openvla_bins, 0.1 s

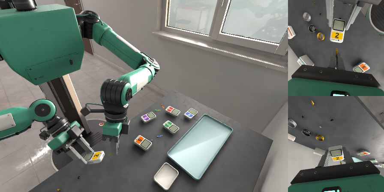R -202 212 514, 58 79 21, 10 -33 94, 44. L -100 184 502, -9 94 33, 10 -32 94, 5. Camera 589, -2 -78 -63

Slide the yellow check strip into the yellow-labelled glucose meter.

128 128 128 128 128 128 69 123 129 129 128 128 128 0
